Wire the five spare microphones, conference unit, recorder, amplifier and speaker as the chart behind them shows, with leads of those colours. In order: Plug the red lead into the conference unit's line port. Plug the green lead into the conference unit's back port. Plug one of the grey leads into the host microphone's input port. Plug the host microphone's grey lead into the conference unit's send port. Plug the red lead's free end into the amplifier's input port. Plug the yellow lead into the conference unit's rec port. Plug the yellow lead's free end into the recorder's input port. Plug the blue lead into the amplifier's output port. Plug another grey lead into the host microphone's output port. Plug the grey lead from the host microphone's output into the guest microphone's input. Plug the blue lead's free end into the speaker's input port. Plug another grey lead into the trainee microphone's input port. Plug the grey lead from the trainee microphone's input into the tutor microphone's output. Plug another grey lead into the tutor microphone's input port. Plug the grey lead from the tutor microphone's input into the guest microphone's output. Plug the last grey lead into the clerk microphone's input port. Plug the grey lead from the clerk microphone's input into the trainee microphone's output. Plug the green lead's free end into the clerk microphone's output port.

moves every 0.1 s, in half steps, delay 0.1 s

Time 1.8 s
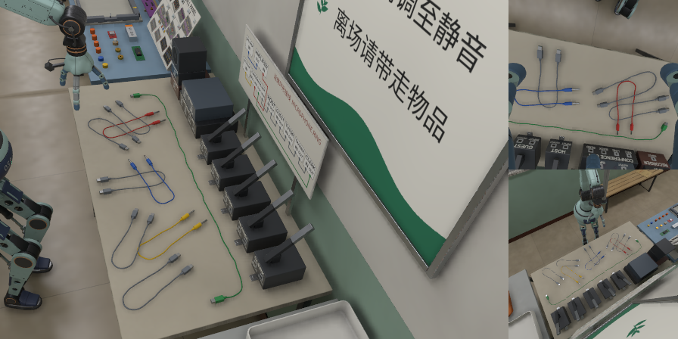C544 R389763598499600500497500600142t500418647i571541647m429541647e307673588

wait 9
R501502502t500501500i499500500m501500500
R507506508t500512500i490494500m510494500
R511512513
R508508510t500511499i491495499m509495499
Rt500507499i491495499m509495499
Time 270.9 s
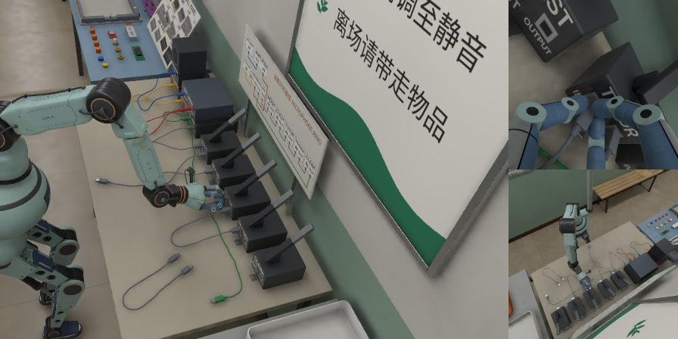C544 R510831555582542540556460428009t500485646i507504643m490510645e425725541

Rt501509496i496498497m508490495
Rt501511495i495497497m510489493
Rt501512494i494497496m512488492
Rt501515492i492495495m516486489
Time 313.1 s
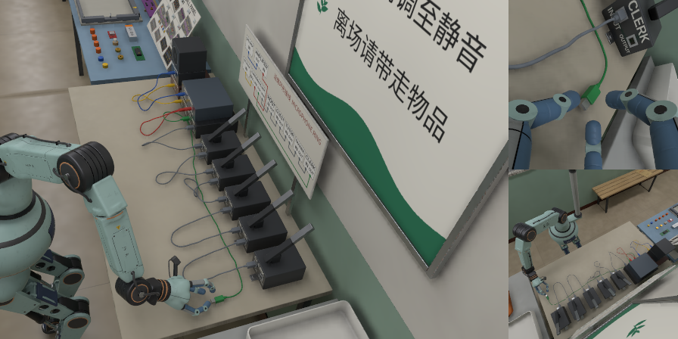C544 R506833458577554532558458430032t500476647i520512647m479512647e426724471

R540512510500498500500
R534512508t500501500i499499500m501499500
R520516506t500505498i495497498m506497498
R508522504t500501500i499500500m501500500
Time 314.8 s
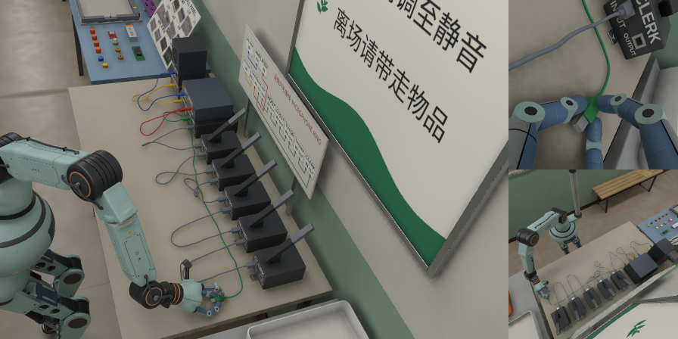C544 R513838460577554533559458431015t500484646i510506647m484510646e430731472

Rt500511495i487492491m515490492
Rt500511495
Rt500511495m513489492
hold
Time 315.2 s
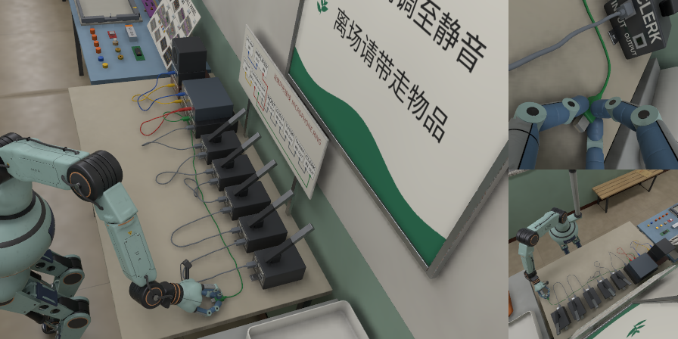C544 R513839460577554533559458431008t500486645i505503643m487510645e430732472

hold
R498486500
R490470498500496500500
R462468490500484500500t500507497i498499499m508491495
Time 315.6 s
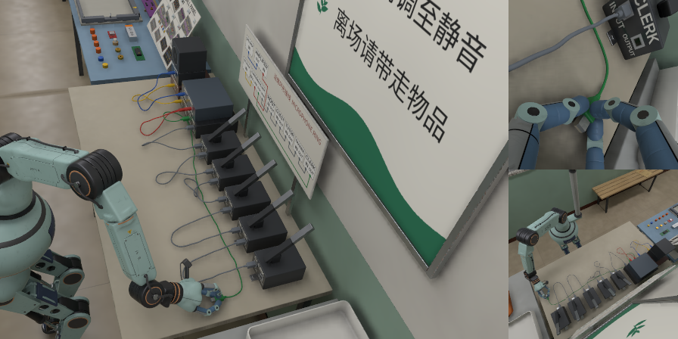C544 R512836459577554534560458432007t500486645i504502642m487510645e429729472

R430478484498472500500
R412488479500462500500i497499499m509490495
R406496479500456502500t500509495i496498497m510489493
R406502479500456502500t500511494i494497496m512488492
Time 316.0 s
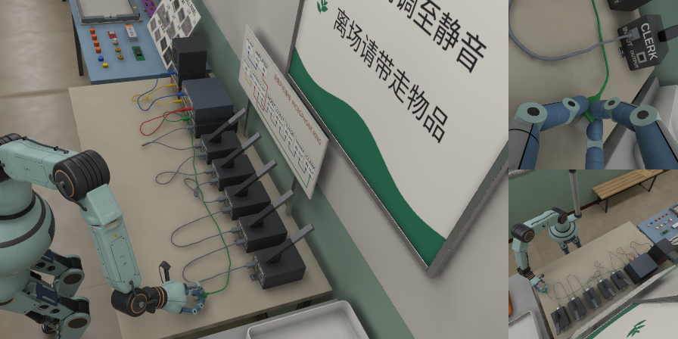C544 R497832457568554549573458446007t500486646i504502642m487510646e424727466

R410504481500458502500
R418514483500462502500
R432524484500470502500m512487492
R460530490500484500500
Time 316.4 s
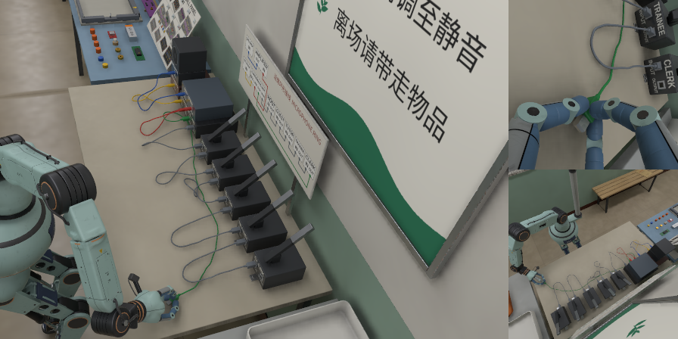C544 R476835453550555567586458470007t500486645i504502642m487509646e417731455

R486526496500494500500t500508496i496498498m510491494
R498516502t500503499i499499499m503497498
Rt500499500i501501500m499501500
Rt500497500i503501500m497502500
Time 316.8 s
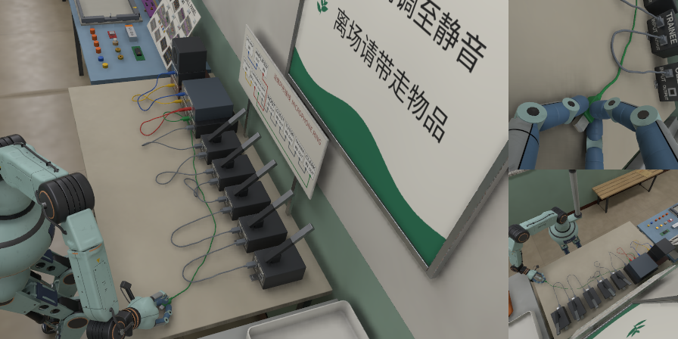C544 R474838452549554568586458473009t500486646i504503642m486510646e417734454

Rt500495500i505502501m496502500
Rt500492501i512506503m495501500
Rt500490502i511506504m494501501
Rt500490503i509506503m493500501
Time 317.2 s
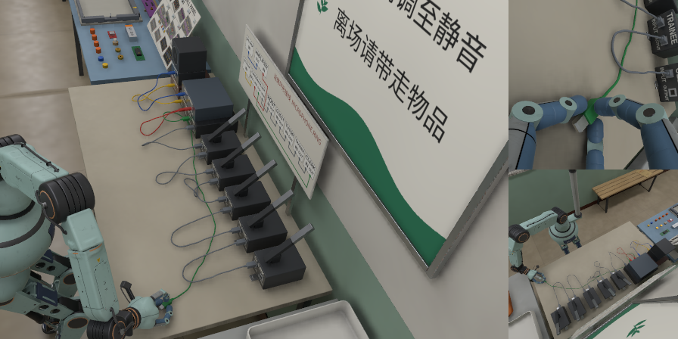C544 R475838453548555568586458473019t500483644i513507644m483512646e417734454

Rt500489503m493500501
Rt500489503i503502501m493500501
Rt500489504m493500502
Rt500496502i499499500m498498501
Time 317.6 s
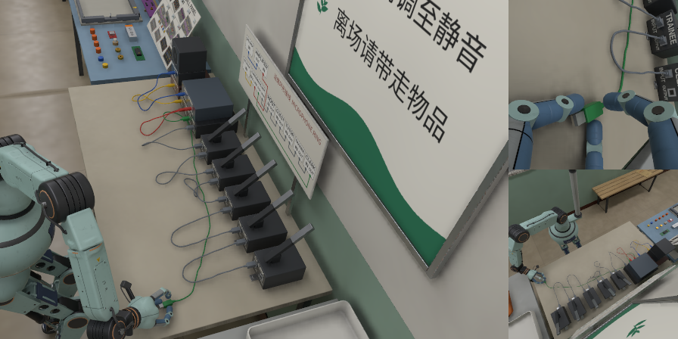C544 R475838453548554568586458473026t500480645i518511646m481513646e417733454

Rt500502500i493496497m505495498
R500504500t500504499i490494496m508494497
R504488502t500502500i495497498m505496498
R512468506500504500500t500497501i504502501m498500501
R526460514500524500500t500494502i510506503m494503502
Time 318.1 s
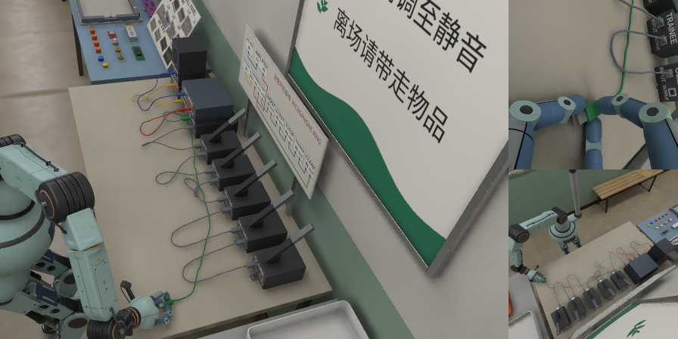C544 R475836453549555568586458472016t500482645i511506643m486509644e417731455

R538464520500546500500t500494502m494503502
R538474522502558498500
R532484520502564498500
R526490516500564500500
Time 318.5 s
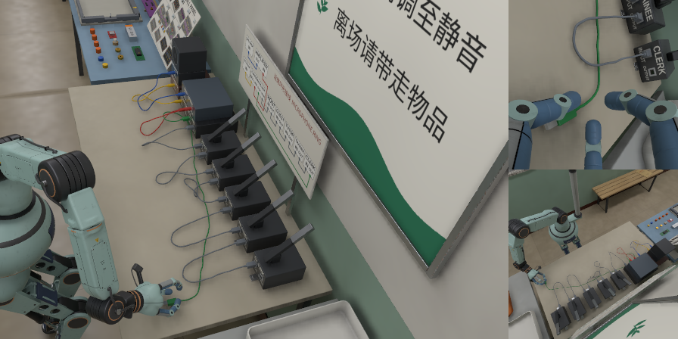C544 R483829456569554548572458444031t500476647i520512646m480512646e417718465

R524492516500562500500
R522494516500558500500
R520494516500554500500
R520494514500552498500
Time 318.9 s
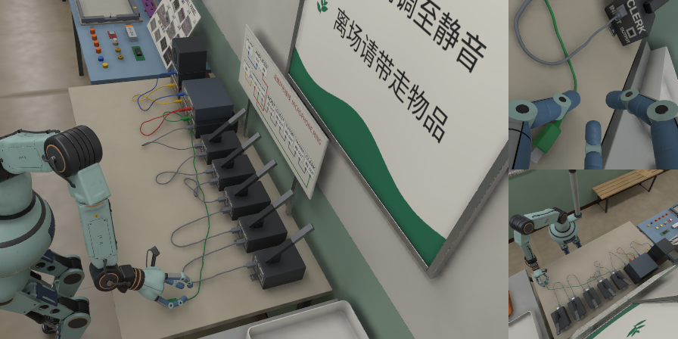C544 R489828458583555513540458418032t500476647i520512646m479512646e420711478

R520494514500550498500
R520496514500550500500
R522494514500550500500
R522496512500548498500
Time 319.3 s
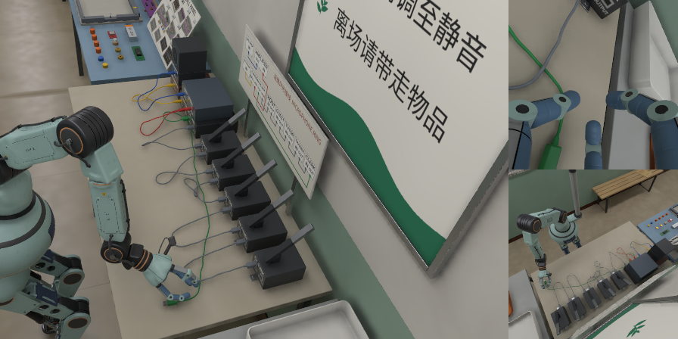C544 R493827460582555482508458409032t500476647i520512646m479512646e424709491

R522496512500548498500
R520494512500546500500
R520494512500544500500
R520496512500544500500
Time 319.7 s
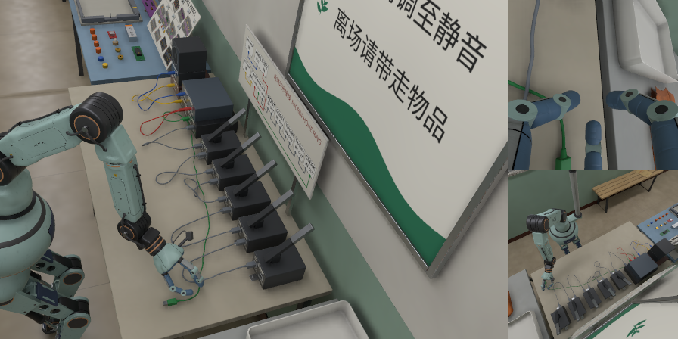C544 R496826461571555455477459412032t500476647i520512646m479512646e428709504

R522498512500542500500
R522496510498542500500
R520498510498542500500
R516502508500546498500
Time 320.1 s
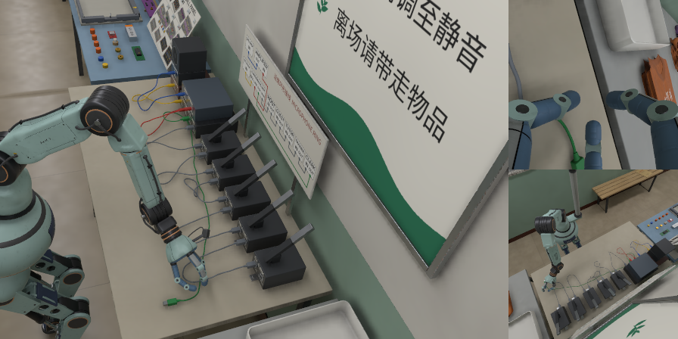C544 R499825463553555435451458424032t500476647i520512646m479512646e431712513

R508506506500550498500
R496508500500556500500
R486510496500560500500
R482512494500564500500
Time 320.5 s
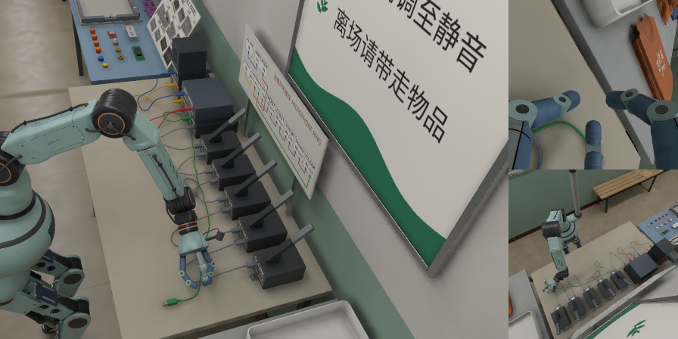C544 R499827463525554420425458449032t500476647i520512646m479512646e436721518

R480512490500566500500
R480512490502566500500
R478512490502564500500
R476512488500560500500
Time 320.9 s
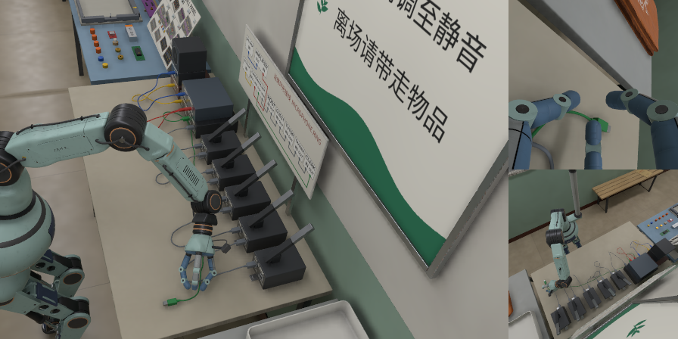C544 R494829461484555418410458490032t500476647i520512646m479512646e443735516

R476512486500558500500
R476512486500554500500
R476512486500548500500
R482508490500534500500
